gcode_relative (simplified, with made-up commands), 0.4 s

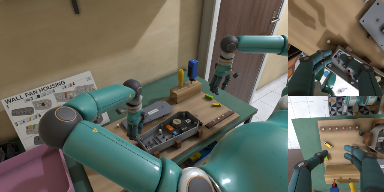R 415 -293 173, 0 1 -100, 0 100 1, 39, tips 0 -29 145, 12 28 147, -12 28 147. L 443 173 124, -2 2 -100, 57 -82 -2, 21, tips 0 20 145, 12 -19 147, -12 -18 146. Base. Camera -51 397 736, 70 -38 -60, -53 -85 -7

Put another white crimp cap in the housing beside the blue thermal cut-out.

T1 G91 G1 X0.0 Y0.0 Z0.0 A0.0 B0.0 C0.0 S39.4
T2 G91 G1 X2.1 Y36.4 Z-36.5 A0.6 B0.1 C9.2 S20.9
